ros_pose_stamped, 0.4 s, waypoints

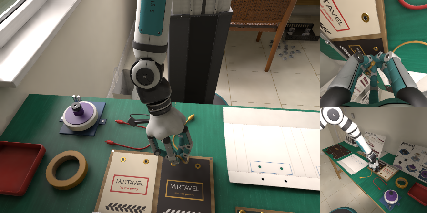R 631 -175 60, 39 24 -89, -27 95 14, 7, tips 0 -11 146, 11 -3 143, 6 9 146, -6 11 145, -12 -5 144. Base. Camera 929 -216 615, -66 1 -76, 5 100 -3
pose: {position: {x: 0.6307, y: -0.1745, z: 0.0602}, orientation: {x: -0.119, y: 0.964, z: 0.099, w: 0.215}}
gripper: {position: 0.0068}
thumb: {thumb_x: 0.0000, thumb_y: -0.0111, thumb_z: 0.1456}
index: {index_x: 0.0109, index_y: -0.0034, index_z: 0.1431}
middle: {middle_x: 0.0061, middle_y: 0.0086, middle_z: 0.1457}
ring: {ring_x: -0.0064, ring_y: 0.0107, ring_z: 0.1448}
little: {little_x: -0.0119, little_y: -0.0054, little_z: 0.1444}
base: {forward: 0.0000, left: 0.0000, turn_left: 0.000}

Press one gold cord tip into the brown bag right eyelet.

pose: {position: {x: 0.6302, y: -0.1826, z: 0.0522}, orientation: {x: -0.116, y: 0.946, z: 0.129, w: 0.273}}
gripper: {position: 0.0249}
thumb: {thumb_x: -0.0010, thumb_y: 0.0148, thumb_z: 0.1266}
index: {index_x: -0.0179, index_y: 0.0055, index_z: 0.1182}
middle: {middle_x: -0.0142, middle_y: -0.0197, middle_z: 0.1153}
ring: {ring_x: 0.0124, ring_y: -0.0174, ring_z: 0.1168}
little: {little_x: 0.0188, little_y: 0.0061, little_z: 0.1174}
base: {forward: -0.0002, left: 0.0002, turn_left: 0.000}
